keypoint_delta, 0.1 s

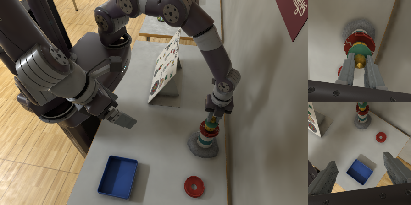R -100 416 305, 42 88 23, 56 -5 -82, 94. L 228 681 449, 0 100 0, 99 0 -16, 23. Base. Camera 917, -2 78 62, 100 3 0

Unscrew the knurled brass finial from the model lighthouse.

R500500500 L500500499489500516511500483 B500500500
